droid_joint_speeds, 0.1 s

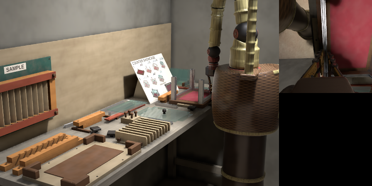R joints 49 15 54 103 -4 8 -129, 273 -283 899, -1 0 -100, 99 -10 -1, 13. Torso joints 397. Base. Camera -363 2242 1556, 41 -88 -25, -91 -42 -1

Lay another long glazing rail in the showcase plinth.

[0.01, -0.01, -0.02, 0.00, 0.02, 0.03, -0.02, 0.79, 0.000, 0.000, 0.000, 0.00]
